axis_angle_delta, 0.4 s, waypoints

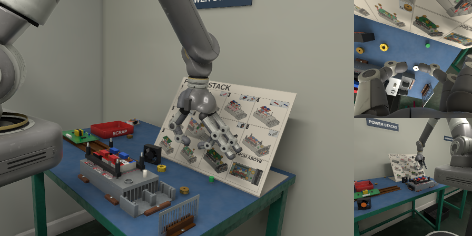R 511 -207 114, 3 0 -100, 3 -100 0, 25, tips 0 -25 157, 30 125 157, 0 23 160, -30 125 157. Base. Camera -209 -564 391, 84 49 -24, 52 -85 6

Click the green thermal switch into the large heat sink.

position: 2.9 -5.2 -5.5; rotation: -0.06 -0.20 -0.98 27.4; gripper: 2.5; thumb: 0.0 0.0 0.0; index: 0.0 0.0 0.0; middle: 0.0 0.0 0.0; ring: 0.0 0.0 0.0
base: 0.0 0.0 0.0
